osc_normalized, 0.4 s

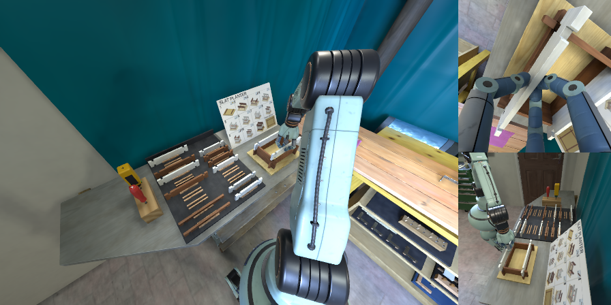R 326 -402 121, -2 -2 -100, 100 1 -2, 3, tips 0 -14 145, 5 5 144, -5 5 144. Base. Head -36 47. Camera 36 163 691, 55 -40 -73, -59 -81 0

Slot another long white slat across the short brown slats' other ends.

[0.000, -0.001, -0.058, 0.000, 0.000, 0.000, 0.75, 0.000, 0.000, 0.000, 0.000, 0.000, 0.000, 0.000, 0.000, 0.000, 0.000, 0.000, 0.000, 0.000, 0.000]
